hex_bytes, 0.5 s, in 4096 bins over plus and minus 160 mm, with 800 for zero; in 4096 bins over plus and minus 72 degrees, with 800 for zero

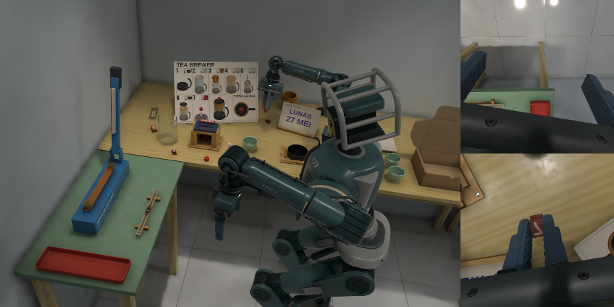R 237 981 1632, -12 95 -30, -93 0 36, 14. L 51 821 758, 0 100 0, -37 0 -93, 110. Base. Camera 1897, 4 61 79, 100 -7 0

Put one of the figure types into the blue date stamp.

800800800800800800FFF800800800800800800000B9FAB2913
